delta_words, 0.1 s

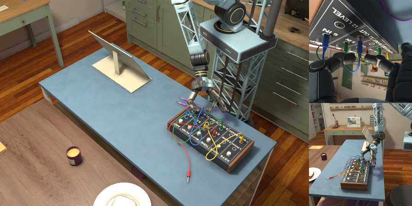R 250 1213 1166, 6 67 -74, 100 -2 7, 19, tips 0 -23 157, 30 107 171, 0 19 159, -30 104 172. Base. Camera 1325, 0 70 71, 100 0 0

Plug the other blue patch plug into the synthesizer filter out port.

R up 2 tipaway 2 open 2t500500501i500514490m500502501r500516489 B500500500
